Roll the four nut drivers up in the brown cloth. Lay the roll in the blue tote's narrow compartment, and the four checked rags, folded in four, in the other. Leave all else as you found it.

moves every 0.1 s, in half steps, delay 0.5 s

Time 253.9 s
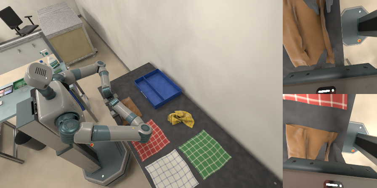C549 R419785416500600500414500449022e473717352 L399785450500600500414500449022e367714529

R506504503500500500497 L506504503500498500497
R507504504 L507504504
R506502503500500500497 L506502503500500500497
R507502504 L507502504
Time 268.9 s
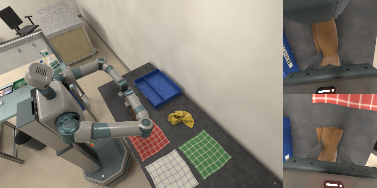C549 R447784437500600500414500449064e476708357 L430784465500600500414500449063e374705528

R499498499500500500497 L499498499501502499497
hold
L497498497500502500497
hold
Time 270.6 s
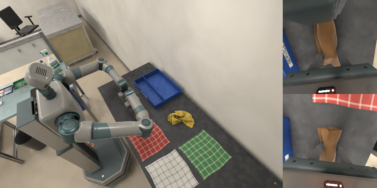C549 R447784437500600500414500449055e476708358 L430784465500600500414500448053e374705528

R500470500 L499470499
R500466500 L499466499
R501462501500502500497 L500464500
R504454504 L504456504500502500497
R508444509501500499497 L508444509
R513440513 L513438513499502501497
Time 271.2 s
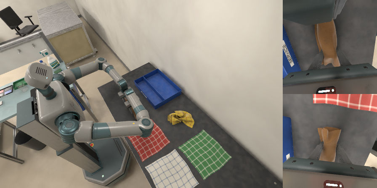C549 R447781437500600500414500449054e476706358 L430781465500600500414500449053e374704528

R520440517 L520440517
R525448523 L525448523500500500500
R521466519 L520466517
hold
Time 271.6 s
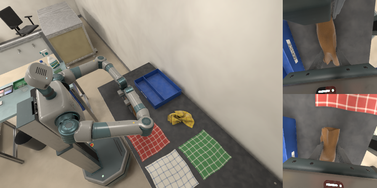C549 R448774437500600500414500449050e477702358 L431774466500600500414500449049e375700529

hold
hold
R494504494500500500511 L493504493500500500513
R490512490500500500524 L487512487500500500527
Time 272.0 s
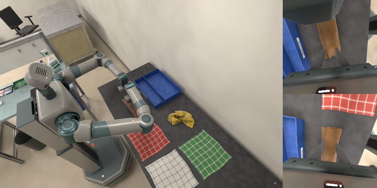C549 R452765441500600500414500449050e478697360 L435766469500600500414500449047e376694530

R487520487 L483518483
R489522486500500500515 L483520483500500500514
R490522487 L485522484
R490524490500500500505 L486524486500500500506
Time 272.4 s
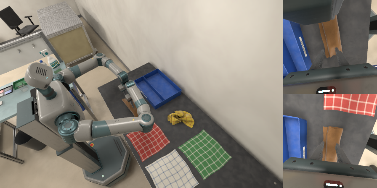C549 R452765441500600500414500449059e478697360 L435765470500600500414500449049e376694530

R490526493 L487526490
R492528494 L489528491
R493528496 L492528494
R493528496 L493528496
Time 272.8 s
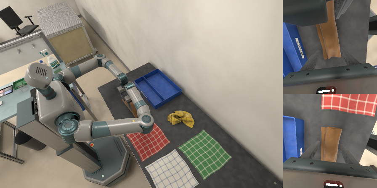C549 R451769439500600500414500449089e478699359 L433769467500600500414500449088e375697530

R494528497 L494528497
R496528499 L496530499
R497528497 L499528499
R499528499 L499528499
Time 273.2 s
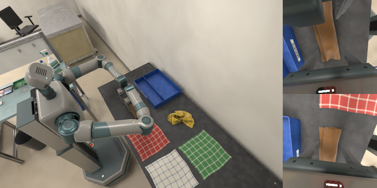C549 R449774438500600500414500449094e477702358 L431774466500600500414500449094e375700529

R499524499 L499522499
R499518499 L499518499
R499514499 L499514499
R499512499 L499512499
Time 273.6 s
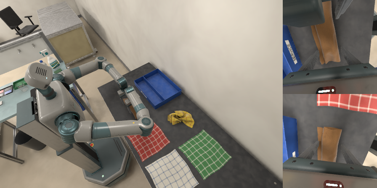C549 R449779438500600500414500449094e476705358 L430779465500600500414500449094e374703528

R499508499 L499508499
hold
hold
R499498499500500500495 L497498500501500499495
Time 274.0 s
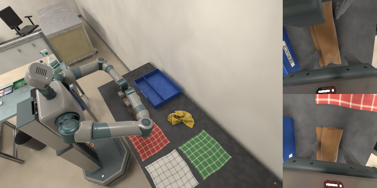C549 R449783438500600500414500449094e476708358 L430783465500600500414500449094e374705528

hold
L497498500500500500495
R499498499500502500495
hold
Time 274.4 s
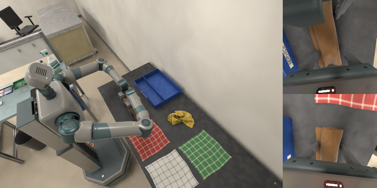C549 R449784438500600500414500449094e476708358 L430784465500600500414500449094e374706528

hold
hold
R497498500501500499495 L499498499500500500495
hold
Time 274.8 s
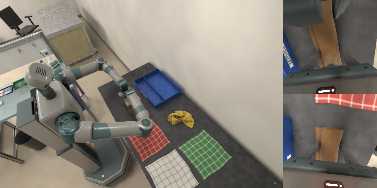C549 R449784438500600500414500449084e476708358 L430784465500600500414500449084e374706528

R499500499500500500497 L499498499501500499496
hold
hold
L499498499500500500500
R497498500500500500495 L499498499500500500495
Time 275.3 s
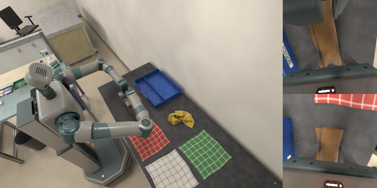C549 R449784438500600500414500449079e476708358 L430784465500600500414500449079e374706528

hold
R497498500500500500497 L499500499500500500497
hold
R500498500501500499495 L499500499500500500495
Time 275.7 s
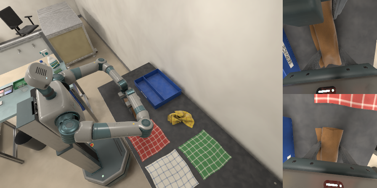C549 R449784438500600500414500450076e476709358 L430784465500600500414500449075e374706528

L499498499
R499498499500500500497 L499498499500500500497
R499498499
hold
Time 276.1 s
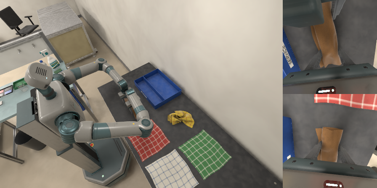C549 R449784438500600500414500449068e475709358 L430784465500600500414500449068e374706528

hold
hold
R499498499501500499495 L499498499500500500495
hold
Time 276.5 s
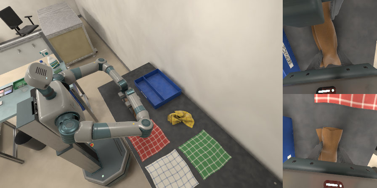C549 R449784438500600500414500449060e475709358 L430784465500600500414500449060e374706528

R499498499500500500497 L499498499500500500497
hold
R499498499500500500495 L497498500500500500495
hold
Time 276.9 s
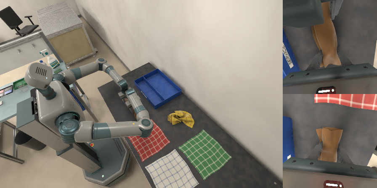C549 R449784438500600500414500449055e476708358 L430784465500600500414500449055e374706528

R499498499500500500495 L497498500500500500495
hold
R500500500499500499495 L499500499500500500495
hold
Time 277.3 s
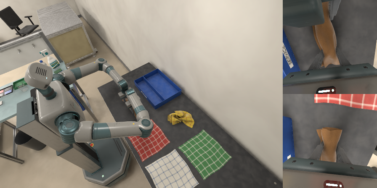C549 R449784438499600500414500449048e476708358 L430784465500600500414500449048e374706528

R500500500501500499495
hold
hold
hold
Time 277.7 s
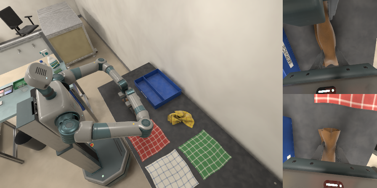C549 R448784438499600500414499449041e476708358 L430784465500600500414500449044e374706528

R501500501500502500495
hold
hold
hold
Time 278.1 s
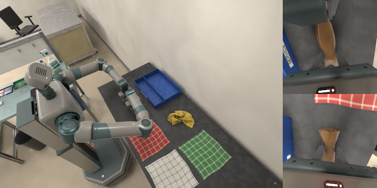C549 R449784438500600500414500449039e476708358 L430784465500600500414500449044e374706528

hold
hold
hold
hold
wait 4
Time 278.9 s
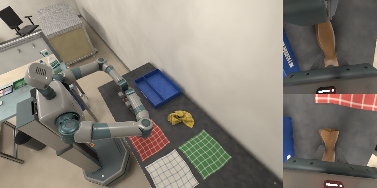C549 R449784438499600500414500449039e476708358 L431784465500600500414500448044e374706528

hold
hold
hold
hold
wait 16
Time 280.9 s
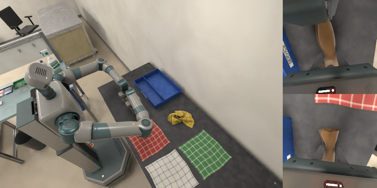C549 R449784438499600500414500448039e476708358 L431784465500600500414500448044e374706528

hold
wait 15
R500500500 L497500497
R500498500 L499498499
R500494500 L499496499
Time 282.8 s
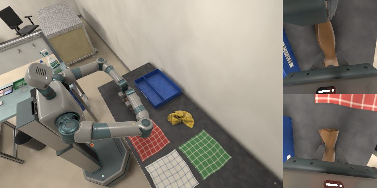C549 R449784438499600500414500448039e476708358 L431784465500600500414500448044e374706528

R500492500 L499494499
R497490500 L499490499
R497490500 L499490499
R497488500 L499488499
R499486499 L499486499
R499482499 L499482499
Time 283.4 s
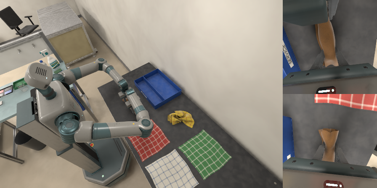C549 R449784438500600500414500449039e476708358 L431784466500600500414500449044e374706528

R499480499 L499482499
R499480499 L499480499
R497480500 L499482499
R497480500 L499480499
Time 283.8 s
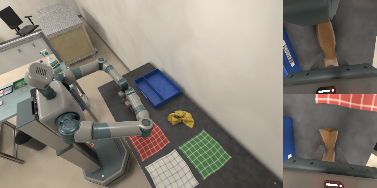C549 R448782438500600500414500449039e476708358 L431782466500600500414500449044e374705528

R497480500 L499480499
R500482500500500500500 L499482499
R500486500 L499486499
hold
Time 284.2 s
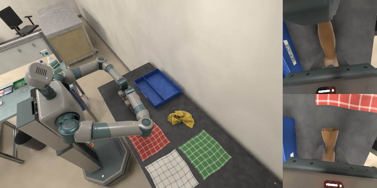C549 R448779438500600500414500449039e476706358 L431779466500600500414500449044e374703528

hold
hold
L499498499
hold
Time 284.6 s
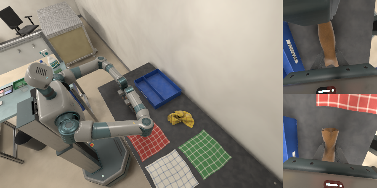C549 R449777438500600500414500449039e477705358 L431777466500600500414500449044e375702529

hold
hold
hold
hold
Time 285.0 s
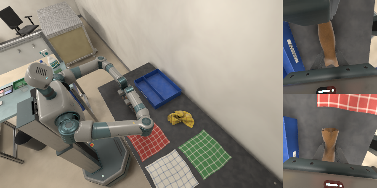C549 R449776438500600500414500449039e477704358 L431776466500600500414500449044e375702529

hold
hold
hold
hold
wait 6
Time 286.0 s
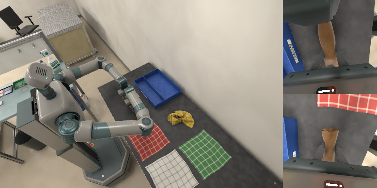C549 R449776438500600500414500449039e477704358 L431776466500600500414500449044e375702529

hold
hold
hold
hold
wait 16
